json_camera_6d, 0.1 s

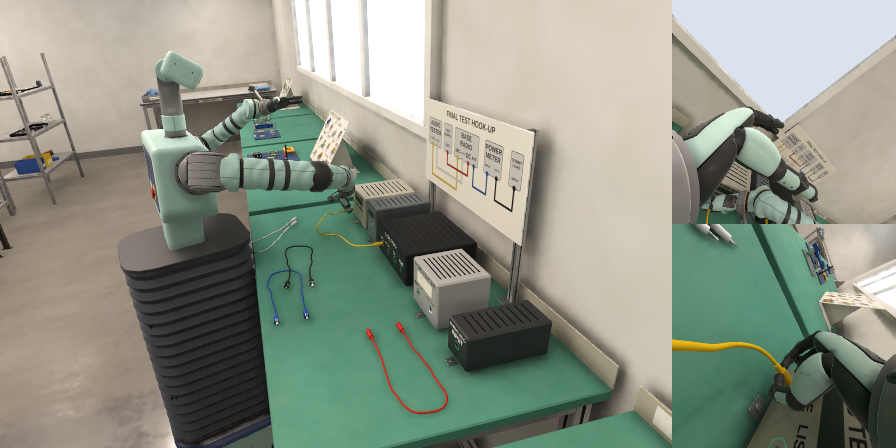R 48 -48 1697, 32 83 46, -30 -37 88, 2, tips 15 28 91, 16 48 91, 6 38 52. L -178 -464 1625, 43 18 -89, -90 21 -39, 81, tips 13 10 103, 18 -89 104, 3 -89 105. Base. Camera 1553, -7 -91 -42
{"right": {"position": [0.048, -0.048, 1.697], "rotation": [-0.899, 0.418, -0.132, -0.302, -0.373, 0.877], "gripper": 0.002, "thumb": [0.015, 0.028, 0.091], "index": [0.016, 0.048, 0.091], "middle": [0.006, 0.038, 0.052]}, "left": {"position": [-0.178, -0.464, 1.625], "rotation": [-0.121, -0.960, -0.252, -0.895, 0.215, -0.391], "gripper": 0.081, "thumb": [0.013, 0.010, 0.103], "index": [0.018, -0.089, 0.104], "middle": [0.003, -0.089, 0.105]}, "base": [0.000, 0.000, 0.000]}

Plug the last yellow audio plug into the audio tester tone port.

{"right": {"position": [0.048, -0.048, 1.697], "rotation": [-0.906, 0.408, -0.110, -0.277, -0.377, 0.884], "gripper": 0.000, "thumb": [0.016, 0.033, 0.089], "index": [0.016, 0.042, 0.088], "middle": [0.006, 0.038, 0.052]}, "left": {"position": [-0.178, -0.464, 1.625], "rotation": [-0.122, -0.960, -0.253, -0.895, 0.216, -0.390], "gripper": 0.081, "thumb": [0.013, 0.010, 0.103], "index": [0.018, -0.089, 0.104], "middle": [0.003, -0.089, 0.105]}, "base": [0.000, 0.000, 0.000]}
